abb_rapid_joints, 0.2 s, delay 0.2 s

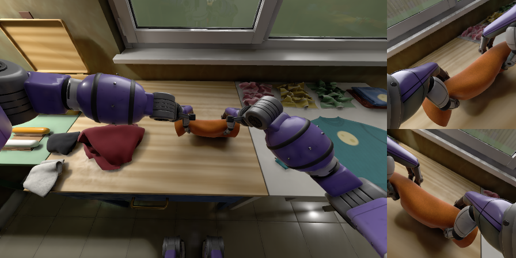R joints 54 39 -36 116 31 -77 46, 506 -133 853, -3 17 -98, 100 5 -2, 33, tips 15 22 124, 21 68 125, 4 72 125, -12 65 121. L joints 115 32 -113 107 43 -49 88, 516 16 852, -7 -17 -98, -97 23 3, 33, tips 15 -23 124, 21 -70 126, 4 -72 125, -13 -66 122. Torso joints 420. Base. Head 0 53. Camera 165 0 1293, 61 0 -79, 0 -100 0
T_ROB_R: MoveAbsJ [53.5,38.6,-35.9,115.9,31.3,-77.4,45.9], vmax, fine, tool0;
T_ROB_R: g_MoveTo 32.8;
T_ROB_R: Set_thumb [15.0,22.1,124.2];
T_ROB_R: Set_index [21.3,67.9,125.1];
T_ROB_R: Set_middle [4.4,71.9,124.9];
T_ROB_R: Set_ring [-12.2,65.2,121.4];
T_ROB_L: MoveAbsJ [114.5,32.5,-113.1,107.2,42.5,-48.5,88.2], vmax, fine, tool0;
T_ROB_L: g_MoveTo 33.0;
T_ROB_L: Set_thumb [14.9,-22.6,124.5];
T_ROB_L: Set_index [21.2,-69.6,125.6];
T_ROB_L: Set_middle [4.1,-71.5,124.8];
T_ROB_L: Set_ring [-12.7,-65.6,121.6];
Set_torso [420.1];
Set_base [0.0,0.0,0.0];
Set_head [0.0,52.6];

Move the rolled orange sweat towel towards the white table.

T_ROB_R: MoveAbsJ [45.0,53.3,-29.5,124.2,43.0,-74.0,44.3], vmax, fine, tool0;
T_ROB_R: g_MoveTo 31.7;
T_ROB_R: Set_thumb [14.8,22.8,124.0];
T_ROB_R: Set_index [21.4,67.7,125.0];
T_ROB_R: Set_middle [4.4,72.6,125.3];
T_ROB_R: Set_ring [-12.2,65.0,121.4];
T_ROB_L: MoveAbsJ [113.8,23.8,-111.2,112.8,44.0,-59.4,97.4], vmax, fine, tool0;
T_ROB_L: g_MoveTo 31.1;
T_ROB_L: Set_thumb [15.0,-23.8,124.4];
T_ROB_L: Set_index [21.1,-68.9,124.9];
T_ROB_L: Set_middle [4.1,-71.3,124.7];
T_ROB_L: Set_ring [-12.6,-65.4,121.1];
Set_base [0.0,0.2,0.0];
